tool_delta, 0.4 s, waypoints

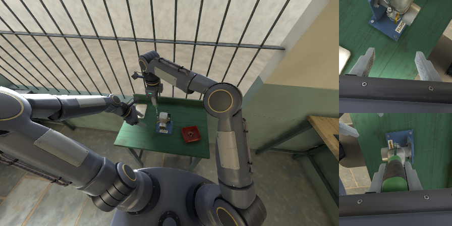R -78 454 439, 0 100 0, 18 0 98, 29. L -162 570 387, 47 87 17, 35 0 -94, 70. Base. Head 9 52. Camera 1534, 0 79 61, 100 0 0

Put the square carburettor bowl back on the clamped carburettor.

R500498500500500386490 L500500500 B500500500
